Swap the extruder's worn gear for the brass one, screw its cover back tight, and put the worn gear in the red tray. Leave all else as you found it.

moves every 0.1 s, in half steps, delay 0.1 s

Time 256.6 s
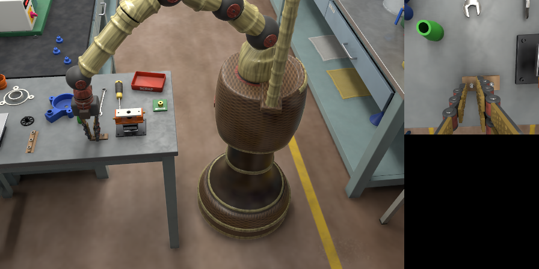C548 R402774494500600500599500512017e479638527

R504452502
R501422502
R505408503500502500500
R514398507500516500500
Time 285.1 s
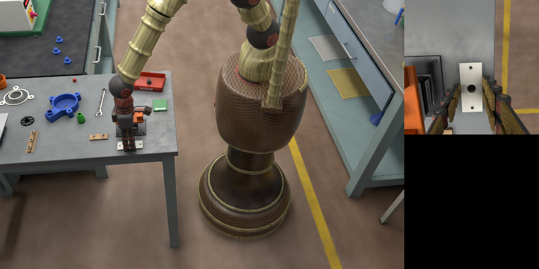C548 R438776485500600500514500401038e497625522

hold
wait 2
R504488502
R504474502
R503438503
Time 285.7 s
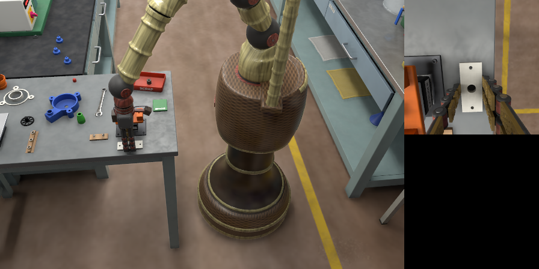C548 R438775485500600500514500401038e497624522

R503404503500502500500
R501382510
R502386521
R499418551
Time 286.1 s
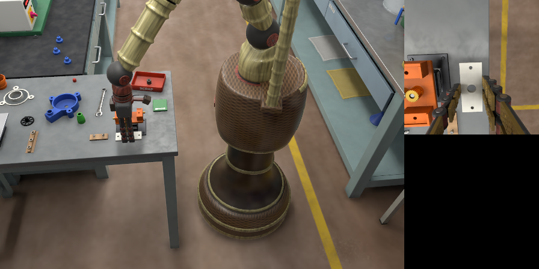C548 R438760486499600499513499401038e504616527

R495454580502500499500
R493486600
R494498599
R497510571
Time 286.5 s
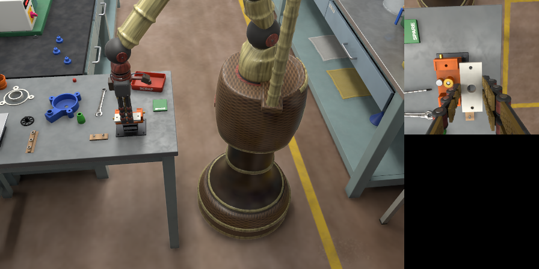C548 R437748499500600499513499401038e509609536

R499516540
R500518513
R503512503
R501504502501500502500
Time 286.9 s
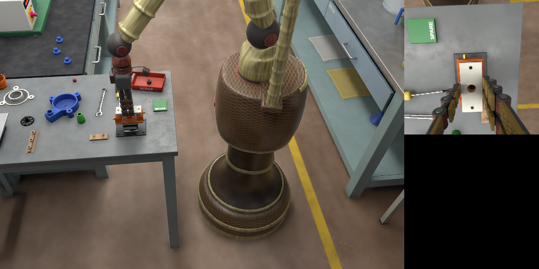C548 R436752509500600500513500401038e508609540

hold
hold
hold
R503496500
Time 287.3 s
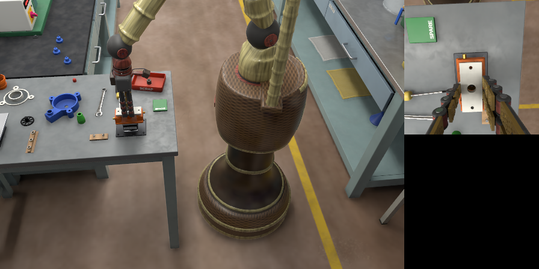C548 R436753509500600500513500401038e507610539

hold
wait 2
R503496500
hold
hold
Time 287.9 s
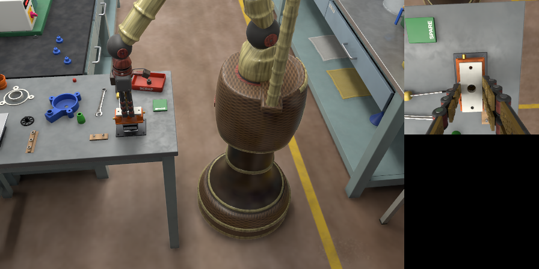C548 R436753508500600500513500401038e507610539

hold
R503498503
R501498504498500501500
R501500504
R503500503500498503500
hold
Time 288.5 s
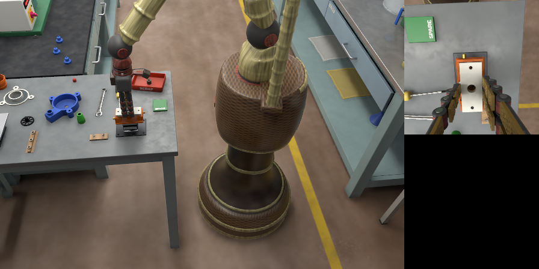C548 R436753509499600500513500401038e507610540

R504496502
hold
hold
hold
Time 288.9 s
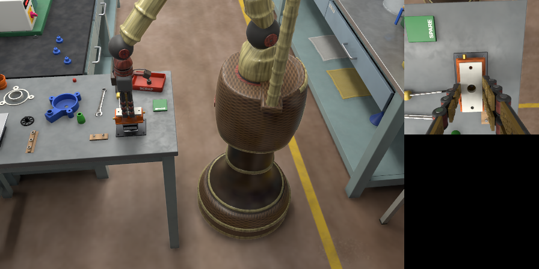C548 R436753509498600500514500401038e508609539

hold
hold
R501498504
hold
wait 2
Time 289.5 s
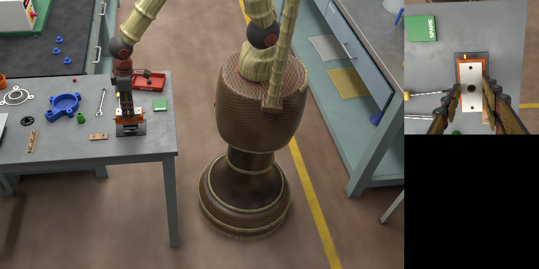C548 R436754509499600500514500401038e508610540

R504496499
hold
R504498499
R501500502
R501502502
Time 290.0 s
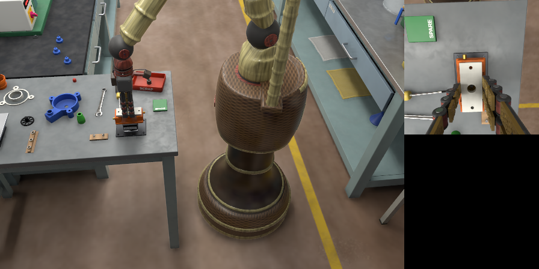C548 R436754509498600500514500401038e508610539

R501506502
hold
hold
hold
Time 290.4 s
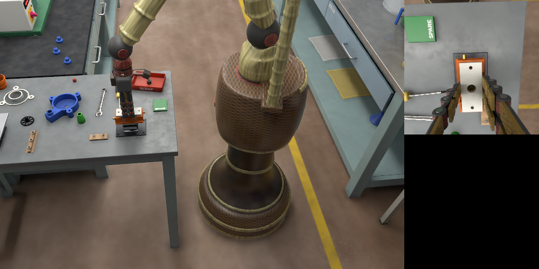C548 R436754509499600500514500401038e507610539

R503504503501502502500
hold
R504504505
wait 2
R504504505
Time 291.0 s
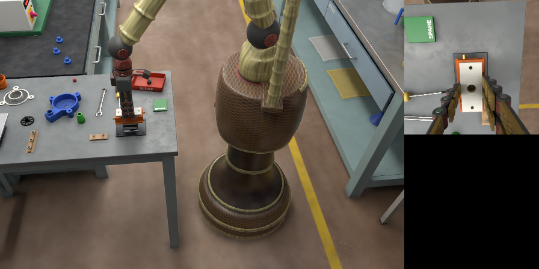C548 R436754509500600500513500401038e507610539

hold
R504504505
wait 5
R507504505
hold
hold
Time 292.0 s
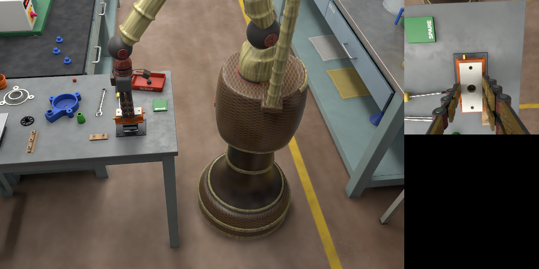C548 R436754509500600500513500401038e507610539

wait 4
R505502503
hold
hold
hold
R504502502
R504504502
hold
hold
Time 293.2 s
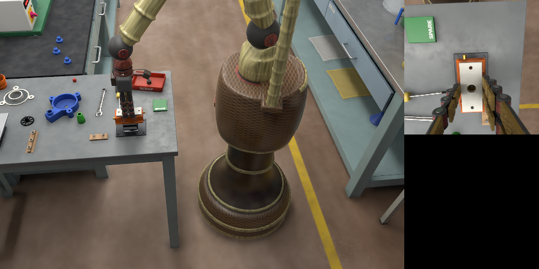C548 R436754509500600500513500401038e507610539

hold
R504502502
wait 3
R503502500
R503504500
hold
R504504502
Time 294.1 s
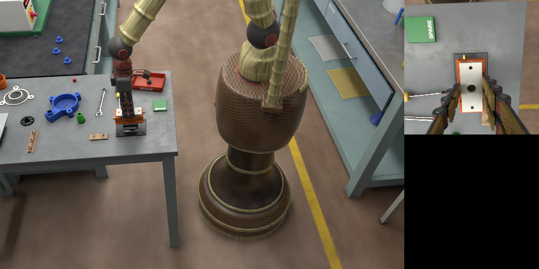C548 R436754509500600500513500401038e507610539

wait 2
R503504503500502503500
R503502503
hold
R503502503
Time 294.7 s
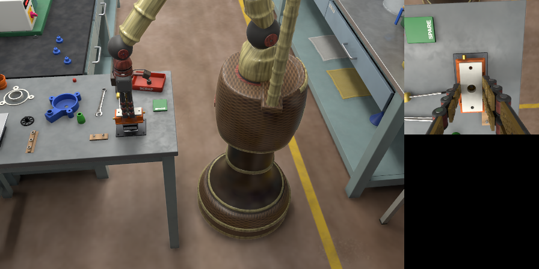C548 R436754509499600500513500401038e507610539

hold
R502502506
hold
R503504503
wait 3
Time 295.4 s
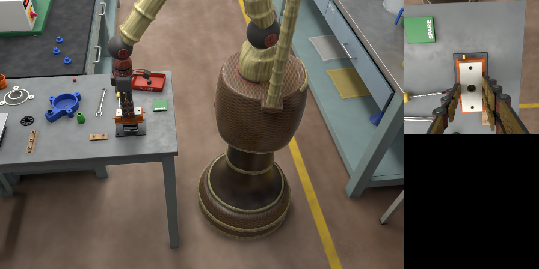C548 R436754509500600499513499401038e507610539

R503502503
hold
R501502502
hold
hold
R501504502
hold
R501506502
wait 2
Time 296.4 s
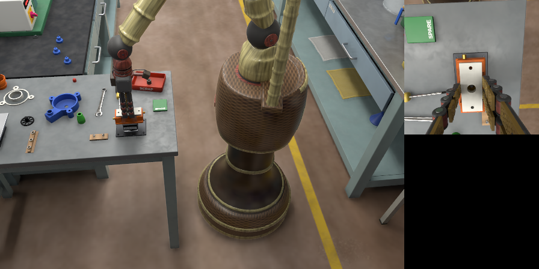C548 R436754509500600499513499401038e506610539

hold
R501504502
hold
R500502503
R501502502
R501502502
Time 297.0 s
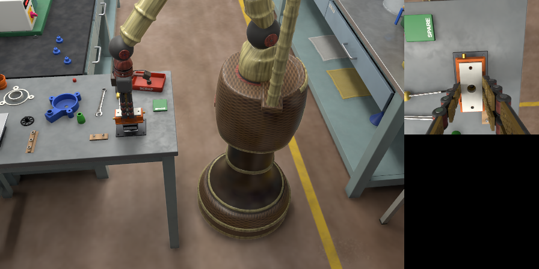C548 R436754509498600500513500401038e507610539

hold
R501504502
hold
hold
hold
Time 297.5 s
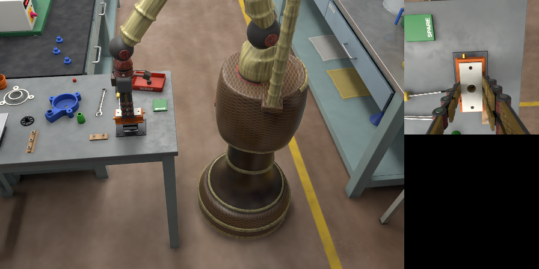C548 R436755509498600499513500401038e507610539

R504502502502500499513
hold
hold
hold
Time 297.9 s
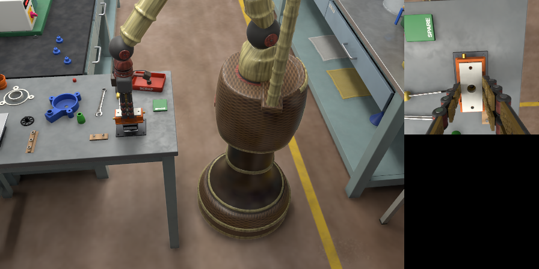C548 R436755509498600500513500401038e507610539

hold
hold
R503494503
hold
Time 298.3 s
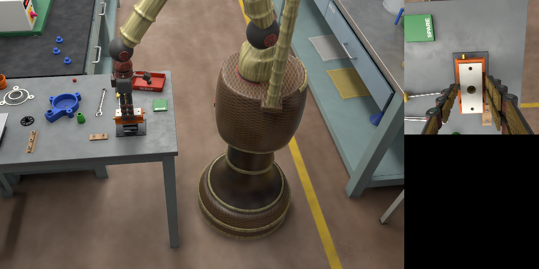C548 R436755509498600500513500401051e507610539

hold
hold
R503486500
R501472502500504500500
R492452499499516498500
